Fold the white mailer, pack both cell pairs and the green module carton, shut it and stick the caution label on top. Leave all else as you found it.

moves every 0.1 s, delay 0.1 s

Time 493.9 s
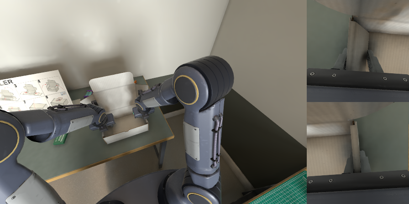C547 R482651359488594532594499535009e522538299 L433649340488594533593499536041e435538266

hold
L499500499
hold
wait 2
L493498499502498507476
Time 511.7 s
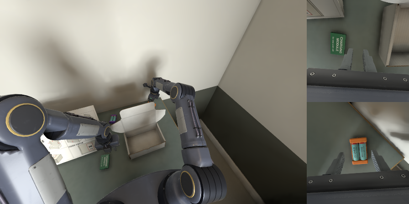C547 R494686420480598508540501592062e532595349 L440674316500600500597500523019e431546279

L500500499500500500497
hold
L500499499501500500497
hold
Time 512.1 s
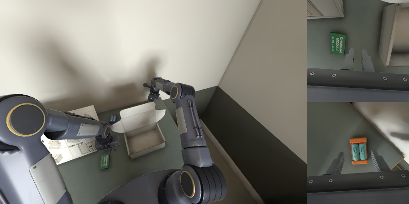C547 R494686420480598508540501592062e532595349 L440674316500600500597500523013e431546279

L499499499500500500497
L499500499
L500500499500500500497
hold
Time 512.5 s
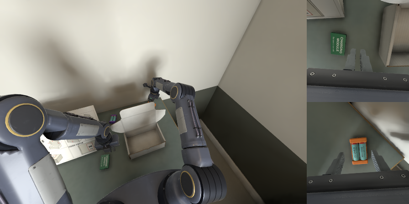C547 R494686420480598508540501592062e532595349 L440674316500600500597500523004e431546279

L500500498500500500540
L489509492500502500540
L475522484500504500540
L465531479500505500540
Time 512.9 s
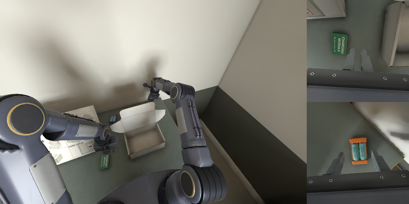C547 R493686420480598508540501592062e532595349 L435678313500600500598500520027e428548281

L464532479501505500540
L474523483500503500527
L489509492500501500500
hold
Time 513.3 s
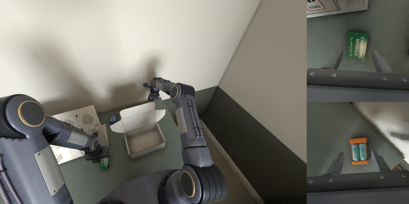C547 R494686420480598508540501592062e532595349 L425688307500600500599500516068e422553286

hold
L500511499
L500522499500501500500
L500522499
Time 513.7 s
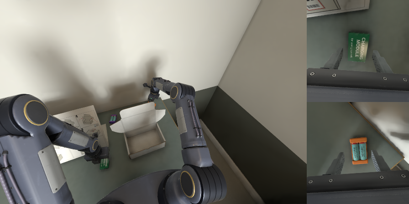C547 R494686420480598508540501592062e532595349 L425692307500600500599500515068e422557291

L500514500
L500507499
hold
hold
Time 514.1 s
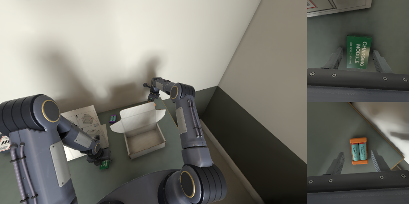C547 R494686420480598508540501592062e532595349 L424696307500600500599500515068e423560294

L500499499500500500497
hold
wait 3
L500500499501500500497
hold
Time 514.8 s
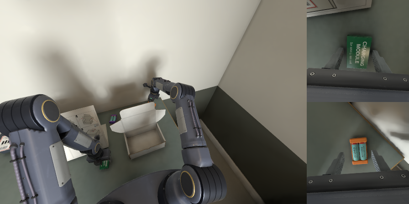C547 R494686420480598508540501592062e532595349 L424696307500600500599500515065e423560294

L501499499500500500497
hold
L500499500500500500497
L500500499
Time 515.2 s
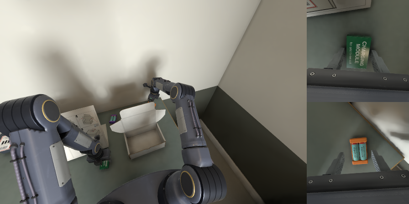C547 R494686420480598508540501592062e532595349 L425696307500600500599500515056e423560294

L500500499500500500497
hold
L500499499500500500497
hold
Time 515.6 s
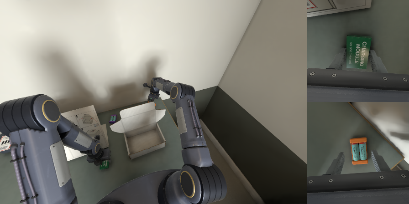C547 R494686420480598508540501592062e532595349 L425696307500600500599500515050e423560294

L500500499500500500497
hold
L500500499500500500497
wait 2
L505478502500499500497
L512457506500498500500
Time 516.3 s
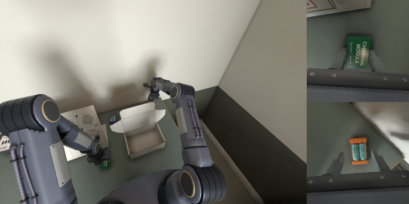C547 R494686420480598508540501592062e532595349 L425696307500600500599500515049e423560294

L523451511501497500500
L531458516500496500500
L537462520500495500500
L539465521500495500500
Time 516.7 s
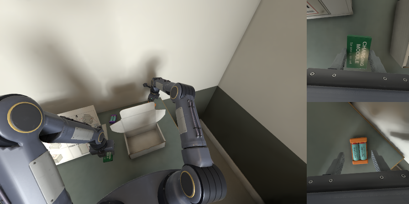C547 R494686420480598508540501592062e532595349 L437675314500600501598500521049e430546279

L541468522500495500500
L542474523500495500500
L545485524500495500500
L547495525500496499500
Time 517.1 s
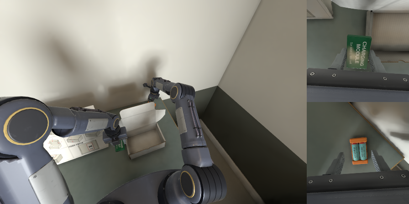C547 R493686420480598508540501592062e532595349 L456664324499600500596500528049e441544277

L547505525500496499500
L546512525500495500500
L546516524
L544516523501498500500
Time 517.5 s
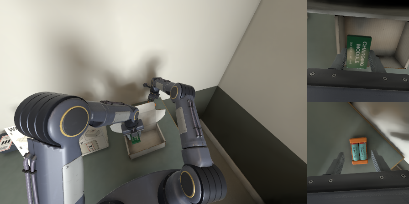C547 R493686420480598508540501592062e532595349 L476668335499600500594501534049e455551287

L526509514501499499500
L508503504
hold
hold
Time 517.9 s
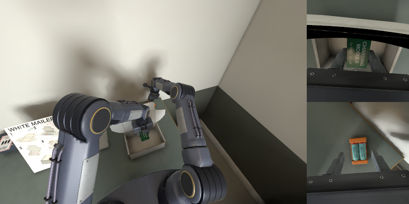C547 R493686420480598508540501592062e532595349 L483671339500600500594500535049e459555290

hold
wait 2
L498499499
hold
hold
